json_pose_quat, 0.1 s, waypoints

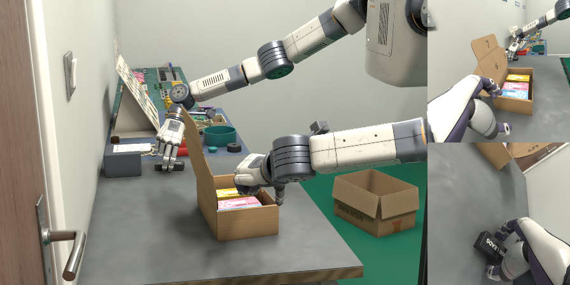R 641 -371 19, 26 -4 -97, 17 99 0, 59, tips 15 10 124, 24 84 125, 7 84 125, -10 40 66, -22 39 60. L 447 236 153, -21 -51 -84, -66 71 -26, 57, tips 14 -11 124, 23 -82 126, 6 -83 125, -10 -40 67, -21 -39 60. Base. Camera 644 1303 582, -8 -95 -28, -100 9 -2
{"right": {"position": [0.641, -0.371, 0.019], "rotation": [0.131, 0.083, 0.988, -0.009], "gripper": 0.059, "thumb": [0.015, 0.010, 0.124], "index": [0.024, 0.084, 0.125], "middle": [0.007, 0.084, 0.125], "ring": [-0.010, 0.040, 0.066], "little": [-0.022, 0.039, 0.060]}, "left": {"position": [0.447, 0.236, 0.153], "rotation": [0.191, 0.319, -0.903, 0.213], "gripper": 0.057, "thumb": [0.014, -0.011, 0.124], "index": [0.023, -0.082, 0.126], "middle": [0.006, -0.083, 0.125], "ring": [-0.010, -0.040, 0.067], "little": [-0.021, -0.039, 0.060]}, "base": [0.000, 0.000, 0.000]}

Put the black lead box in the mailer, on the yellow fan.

{"right": {"position": [0.641, -0.372, 0.019], "rotation": [0.130, 0.083, 0.988, -0.010], "gripper": 0.053, "thumb": [0.015, 0.014, 0.124], "index": [0.024, 0.082, 0.125], "middle": [0.007, 0.082, 0.125], "little": [-0.021, 0.039, 0.059]}, "left": {"rotation": [0.189, 0.317, -0.906, 0.208], "thumb": [0.014, -0.010, 0.124], "index": [0.023, -0.083, 0.126], "ring": [-0.010, -0.039, 0.067]}, "base": [0.000, -0.001, 0.000]}
